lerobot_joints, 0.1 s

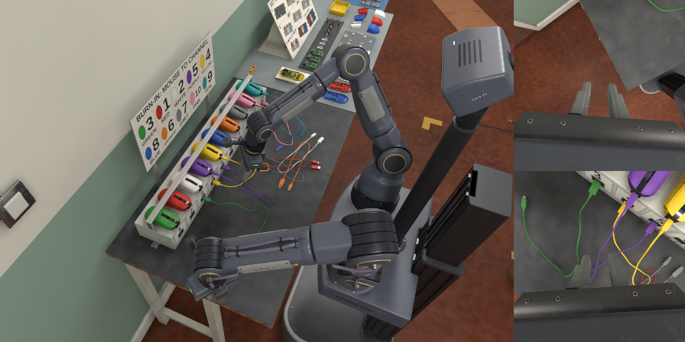R joints -15 39 17 95 -36 49 11, 495 -7 148, 18 14 -97, 62 -79 1, 26. L joints 10 5 -18 96 -13 68 -59, 376 425 237, 7 -5 -100, -57 -82 1, 25. Torso joints 499. Base. Camera 155 714 1187, 23 -57 -79, -92 -40 2
{"right_j1.pos": -14.6, "right_j2.pos": 39.2, "right_j3.pos": 16.6, "right_j4.pos": 94.8, "right_j5.pos": -35.5, "right_j6.pos": 48.6, "right_j7.pos": 11.4, "right_grip.pos": 24, "left_j1.pos": 9.9, "left_j2.pos": 4.9, "left_j3.pos": -17.6, "left_j4.pos": 96.1, "left_j5.pos": -12.7, "left_j6.pos": 68.2, "left_j7.pos": -59.2, "left_grip.pos": 23, "t1.pos": 498.6, "forward.pos": 0.0, "left.pos": 0.0, "turn_left.pos": 0.0}

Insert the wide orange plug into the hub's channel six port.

{"right_j1.pos": -2.4, "right_j2.pos": 33.2, "right_j3.pos": 24.3, "right_j4.pos": 103.1, "right_j5.pos": -32.8, "right_j6.pos": 48.1, "right_j7.pos": -13.3, "right_grip.pos": 24, "left_j1.pos": 10.0, "left_j2.pos": 4.9, "left_j3.pos": -17.6, "left_j4.pos": 96.2, "left_j5.pos": -12.7, "left_j6.pos": 68.1, "left_j7.pos": -59.2, "left_grip.pos": 23, "t1.pos": 498.6, "forward.pos": 0.1, "left.pos": 0.1, "turn_left.pos": 0.0}
